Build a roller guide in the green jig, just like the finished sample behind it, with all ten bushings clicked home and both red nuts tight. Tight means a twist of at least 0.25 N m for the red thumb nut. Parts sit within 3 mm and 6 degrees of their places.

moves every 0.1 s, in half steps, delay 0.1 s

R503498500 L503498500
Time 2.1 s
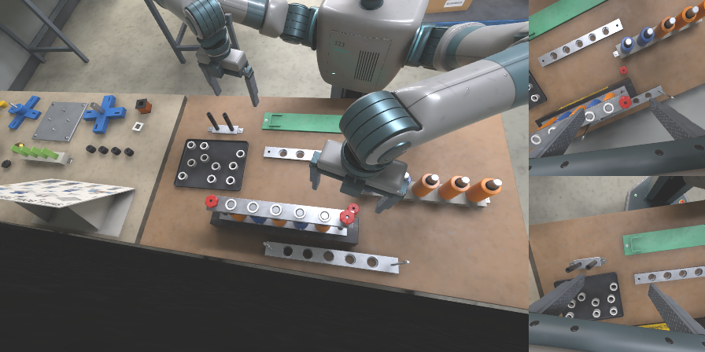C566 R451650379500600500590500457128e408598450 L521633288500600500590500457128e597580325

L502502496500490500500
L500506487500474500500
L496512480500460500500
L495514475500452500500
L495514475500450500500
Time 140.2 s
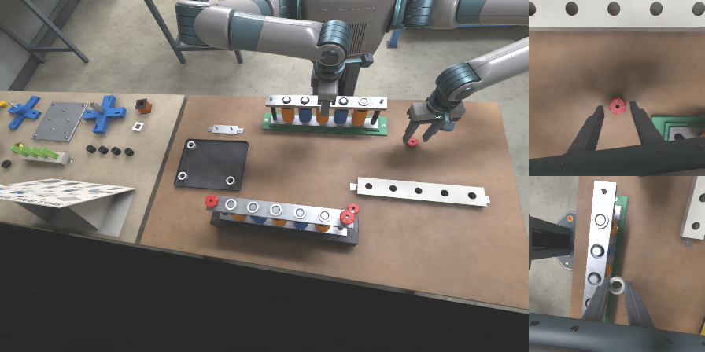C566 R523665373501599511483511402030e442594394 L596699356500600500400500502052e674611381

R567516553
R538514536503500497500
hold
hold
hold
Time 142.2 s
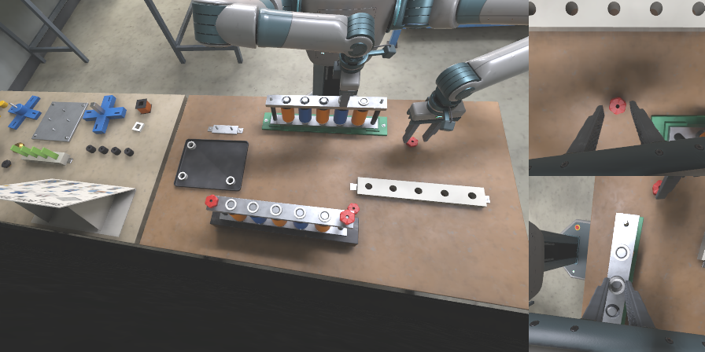C566 R536670382503599513483514402030e452592390 L596699356500600500400500502052e674611381

R497508500481498502500
R497510503478498505500
R497512503480500504500
R497514503485500504500
R497504503491500502510
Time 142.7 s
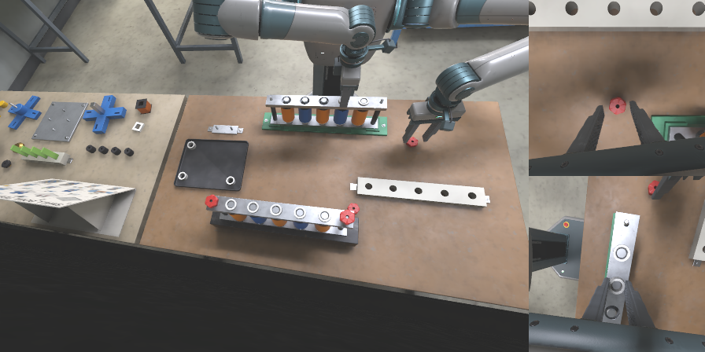C566 R537671382501600502484503401030e453589392 L596699356500600500400500502052e674612381

R495500504496500501508
hold
R498496504
R498492504
R498478504
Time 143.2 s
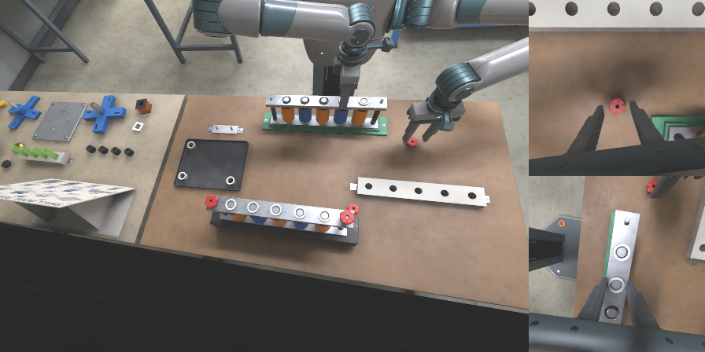C566 R536672383500600500484500401038e453588393 L595699356500600500400500502052e674611381

R497466503
R498470501
R500482503500500500484
R500498503
R500508503e504500499
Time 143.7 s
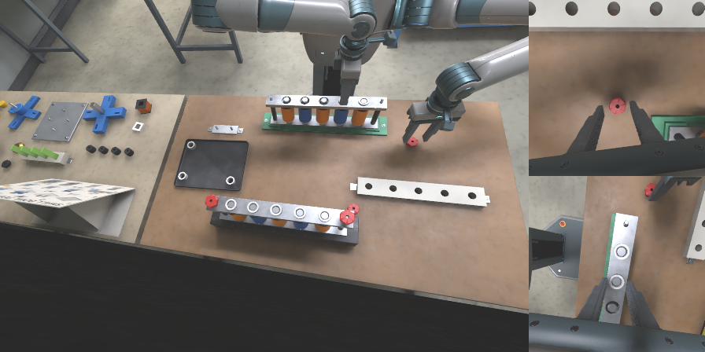C566 R536667383500600500484500401025e453586395 L596699356500600500400500502052e674611381

R498518501
R497524503
R497528503
R498530504
R498530501
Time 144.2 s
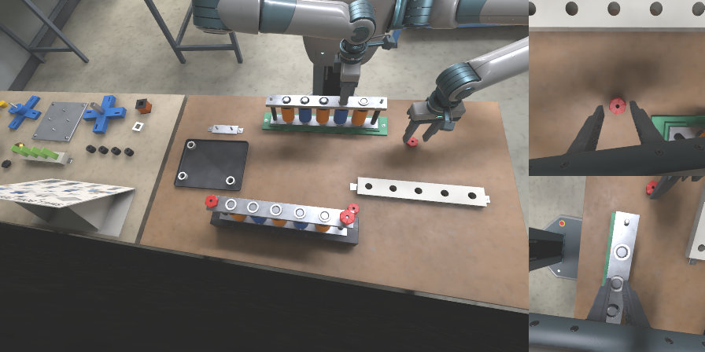C566 R536670383500600500484500401022e453587394 L596699356500600500400500502052e674611381

R498526501
R498512501
R498496501
R498494504
R498492504
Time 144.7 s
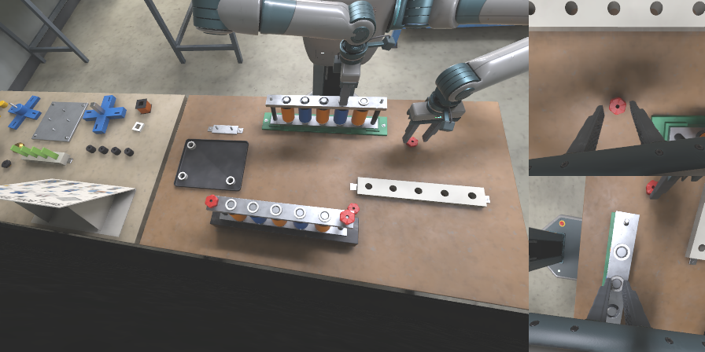C566 R536670383500600500484500401022e453587394 L596699356500600500400500502052e674612381

hold
hold
hold
R498498501
R497498500
R485488494
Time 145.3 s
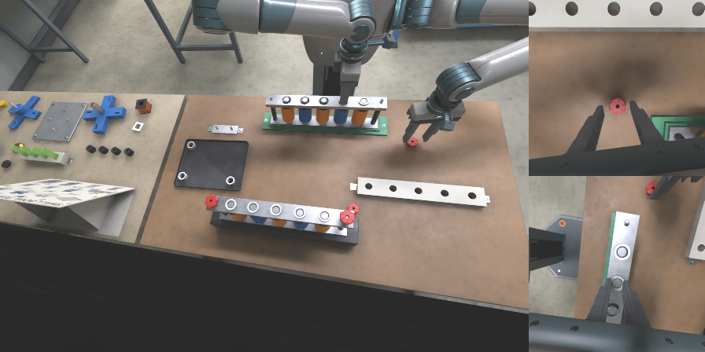C566 R536669383500600500484500401022e453587394 L596699356500600500400500502052e674612381

R465480485
R435476471
R408480457500500500521e421520524
R386492446e408532527
R375502442e404540528
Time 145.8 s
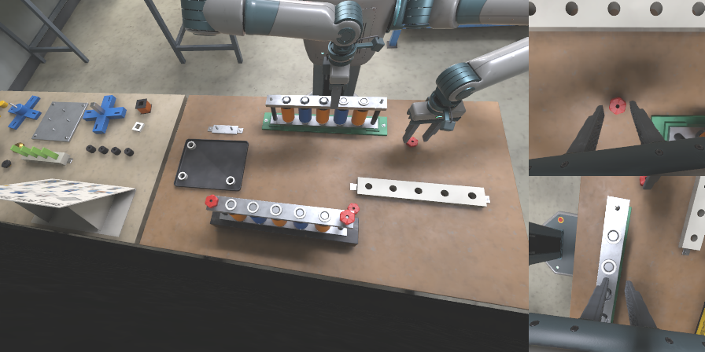C566 R526666378500600500484500401043e446588397 L596699356500600500400500502052e674611381

R371514440e404548528
R372520439e409552528
R371526440e416554527
R372530439e422556528
R372534439e428556526
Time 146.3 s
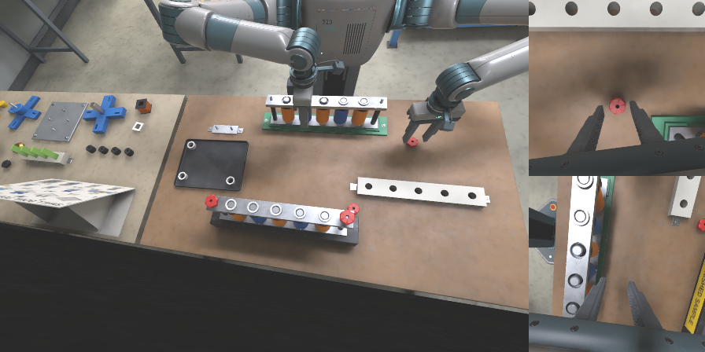C566 R501669365501600500484500401043e427597403 L596699356500600500400500502052e674612381

R374538441e433556526
R374540441e441554525
R374544441e447554523
R376546441e452552521
R376548441
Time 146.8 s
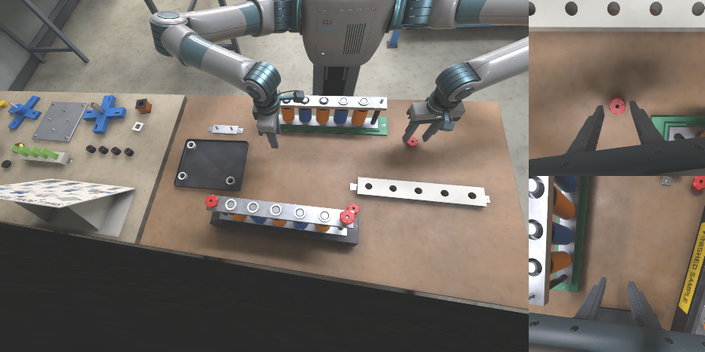C566 R476677353501600500484500401043e413608408 L595699356500600500400500502052e674612381

R378548443
R378548443
R378550443
R378552443
R383552446e487538497
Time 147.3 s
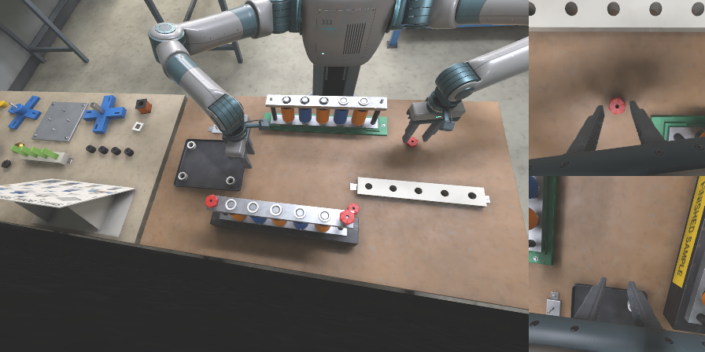C566 R452687341501600500484501401043e405618412 L595699356500600500400500502052e674612381

R391550450
R413544457
R435536468
R461524481
hold
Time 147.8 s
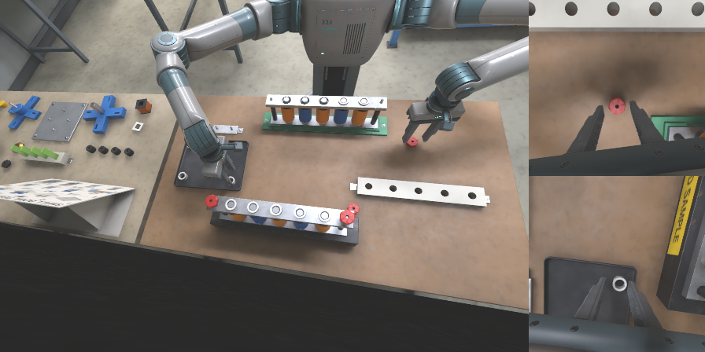C566 R434697332501600500484501401043e403625411 L595699356500600500400500502052e674612381

hold
hold
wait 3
R503498500
R504496502
hold
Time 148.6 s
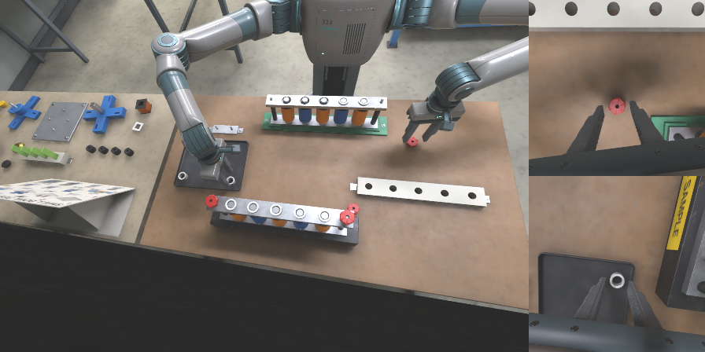C566 R432698331500600500484500401043e403626411 L595699356500600500400500502052e674612381

hold
hold
hold
R501510502
R501522502
R501530502
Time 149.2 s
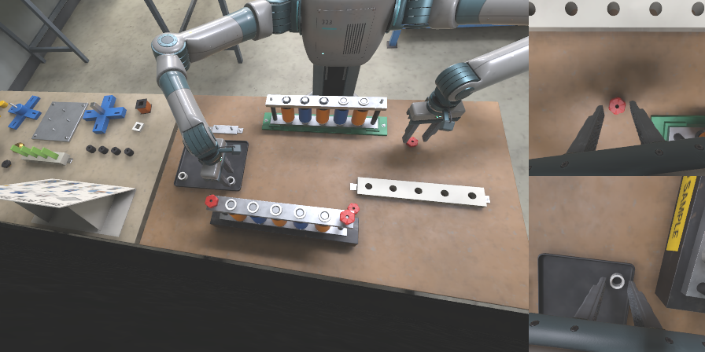C566 R433698331500600500484500401043e403626411 L595699356500600500400500502052e674612381

R500530500
R500520500
hold
hold
R500500503
